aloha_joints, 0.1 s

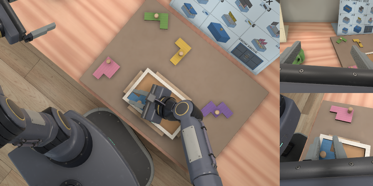R joints -13 49 23 101 17 46 77, 333 133 99, -40 60 -69, 83 56 0, 27. L joints 86 -13 -5 117 66 82 63, 256 483 286, 92 -9 -39, -5 -99 10, 110. Torso joints 459. Camera 304 83 1384, 4 4 -100, 81 -58 1
[1.498, -0.232, -0.092, 2.035, 1.159, 1.437, 1.097, 1.00, -0.219, 0.851, 0.397, 1.759, 0.303, 0.800, 1.343, 0.24, 0.459]

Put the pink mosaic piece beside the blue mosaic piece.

[1.498, -0.232, -0.092, 2.035, 1.159, 1.437, 1.097, 1.00, -0.296, 0.830, 0.390, 1.845, 0.409, 0.537, 1.472, 0.24, 0.459]
